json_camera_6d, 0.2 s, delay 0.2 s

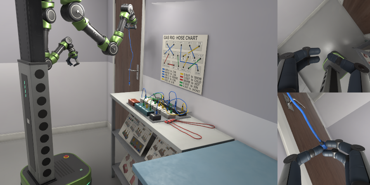R -89 -570 1900, -27 25 93, -91 -37 -17, 0, tips 0 -9 130, 12 12 131, -12 3 128. L -635 -255 2069, -19 83 53, 92 33 -19, 16, tips 0 17 130, 12 -16 131, -12 -16 130. Base. Camera 1334, 3 -97 -24
{"right": {"position": [-0.089, -0.570, 1.900], "rotation": [-0.300, 0.896, -0.329, -0.915, -0.368, -0.167], "gripper": 0.000, "thumb": [0.000, -0.009, 0.130], "index": [0.012, 0.012, 0.131], "middle": [-0.012, 0.003, 0.128]}, "left": {"position": [-0.635, -0.255, 2.069], "rotation": [0.335, -0.452, 0.827, 0.924, 0.330, -0.193], "gripper": 0.016, "thumb": [0.000, 0.017, 0.130], "index": [0.012, -0.016, 0.131], "middle": [-0.012, -0.016, 0.130]}, "base": [0.000, 0.000, 0.000]}

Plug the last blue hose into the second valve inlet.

{"right": {"position": [-0.088, -0.570, 1.900], "rotation": [-0.300, 0.895, -0.330, -0.915, -0.368, -0.166], "gripper": 0.000, "thumb": [0.000, -0.006, 0.128], "index": [0.012, 0.003, 0.125], "middle": [-0.012, 0.003, 0.128]}, "left": {"position": [-0.634, -0.255, 2.070], "rotation": [0.334, -0.451, 0.827, 0.924, 0.330, -0.194], "gripper": 0.016, "thumb": [0.000, 0.018, 0.130], "index": [0.012, -0.016, 0.131], "middle": [-0.012, -0.015, 0.131]}, "base": [-0.027, -0.091, 0.001]}
